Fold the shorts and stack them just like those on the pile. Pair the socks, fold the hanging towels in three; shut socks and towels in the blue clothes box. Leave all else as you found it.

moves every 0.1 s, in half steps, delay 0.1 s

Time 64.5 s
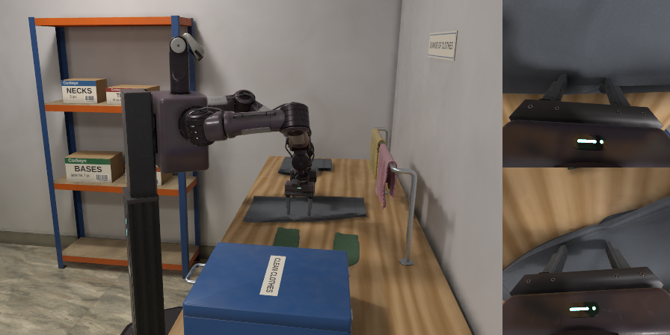C515 R546666678500600500402500519071e532560614 L555666726500600500402500518070e489564747

R498506499 L497506501
R498508499 L496506500
R497508501 L496506500
R497506501 L497506501
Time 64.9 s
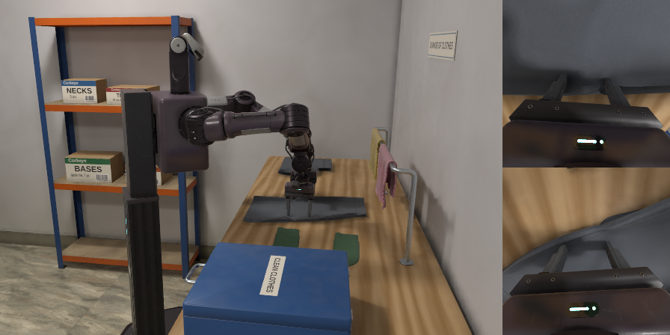C515 R546668678500600500402499519071e532561614 L555667726500600500402500518070e489565747

R500504500
R500504500
R500504500 L497506501
R497504501
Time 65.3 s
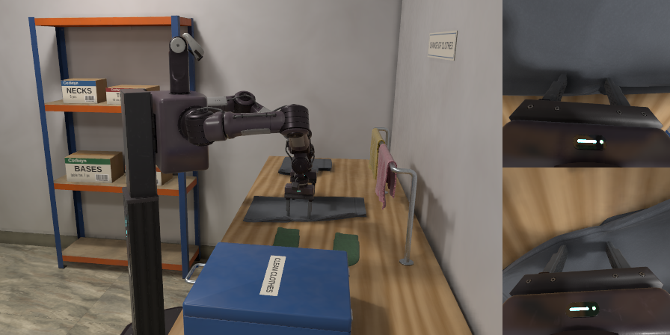C515 R546669678500600500402499519071e533562615 L555667726499600500402499518070e489565746

R497502501
R498502499
R498504499 L498500499
L498502499
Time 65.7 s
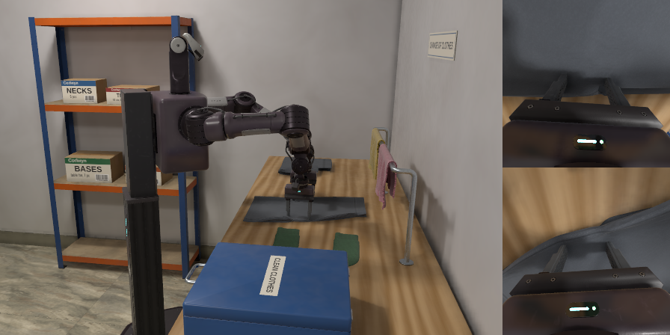C515 R546669678500600500402500519071e533562615 L555668726500600500402500518070e489566747

R497504501500500500494 L497504501501500498495
L497506501
L497506501
R498506499 L497506501
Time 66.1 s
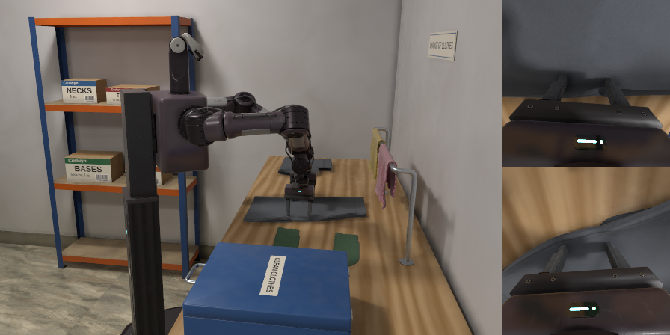C515 R546669678500600500402500519071e533562615 L555669726500600500402500518069e489566747

L497508501
hold
L497506501
hold
R498506499500500500495 L497508501500500500494
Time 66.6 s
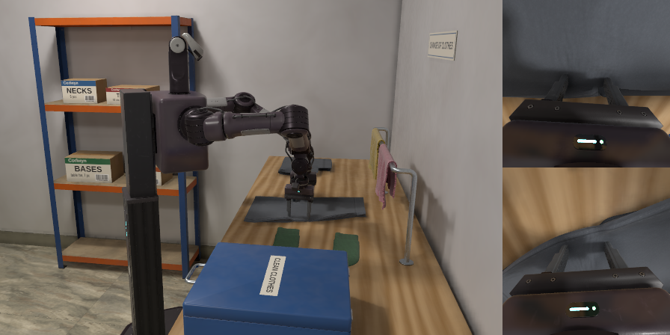C515 R546669678500600501402500519065e533562615 L555669726500600500402500518065e490566746

hold
R498506499497500501495
R498508499497500501497 L497506501
hold
R496506498
